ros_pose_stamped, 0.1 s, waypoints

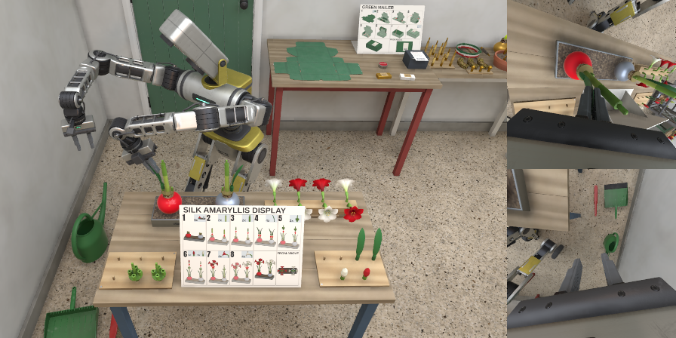R 495 -289 259, 0 0 -100, 80 -61 0, 36. L 441 21 254, -24 36 -90, -51 74 44, 4. Base. Camera 1149 870 1254, -63 -38 -68, -54 84 3
right_pose: {position: {x: 0.4946, y: -0.2892, z: 0.2585}, orientation: {x: 0.896, y: 0.444, z: 0.002, w: 0.001}}
right_gripper: {position: 0.0363}
left_pose: {position: {x: 0.4406, y: 0.0213, z: 0.2536}, orientation: {x: 0.286, y: -0.932, z: -0.214, w: 0.065}}
left_gripper: {position: 0.0042}
base: {forward: 0.0000, left: 0.0000, turn_left: 0.000}

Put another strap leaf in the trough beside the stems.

right_pose: {position: {x: 0.4945, y: -0.2885, z: 0.2584}, orientation: {x: 0.893, y: 0.450, z: 0.001, w: -0.001}}
left_pose: {position: {x: 0.4405, y: 0.0213, z: 0.2471}, orientation: {x: 0.285, y: -0.932, z: -0.214, w: 0.063}}
left_gripper: {position: 0.0003}
base: {forward: -0.0001, left: 0.0001, turn_left: -0.001}
